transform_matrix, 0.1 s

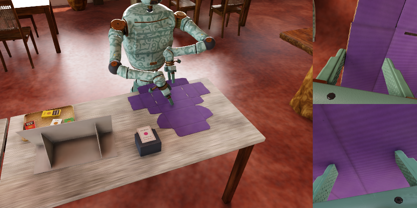R 515 -29 18, 2 39 -92, -100 3 0, 94. L 326 79 28, 33 -1 -94, 94 -3 33, 60. Base. Camera 1662 -607 1020, -71 30 -63, 38 92 1
right matrix: -0.028 -1.000 0.015 0.515 -0.921 0.031 0.388 -0.029 -0.389 -0.003 -0.921 0.018; gripper: 0.094
left matrix: 0.028 0.944 0.328 0.326 1.000 -0.025 -0.013 0.079 -0.004 0.328 -0.945 0.028; gripper: 0.060
base: 0.000 0.000 0.000

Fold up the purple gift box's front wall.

right matrix: -0.025 -0.999 0.020 0.514 -0.922 0.031 0.386 -0.029 -0.387 -0.009 -0.922 0.015; gripper: 0.095
left matrix: 0.028 0.948 0.316 0.339 1.000 -0.025 -0.014 0.079 -0.005 0.316 -0.949 0.051; gripper: 0.059
base: 0.000 0.000 -0.001
